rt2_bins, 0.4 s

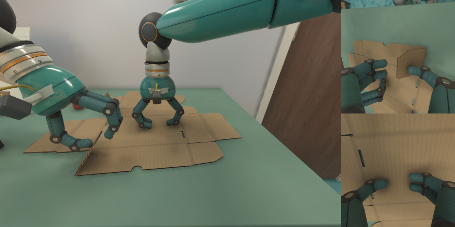R 527 -17 2, 0 1 -100, 2 100 1, 41, tips 0 -29 130, 12 28 131, -12 29 131. L 419 100 48, -3 -45 -89, 1 89 -45, 39, tips 0 28 131, 12 -28 130, -12 -28 130. Base. Head -7 28. Camera 192 -11 220, 88 -10 -47, -12 -99 0

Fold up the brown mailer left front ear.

0 128 128 128 128 128 128 139 128 127 128 128 128 128 128 128 128 127 108 107 149 127 127 171 128 129 128 128 128 128 128 128 128 128 128 128 128 128
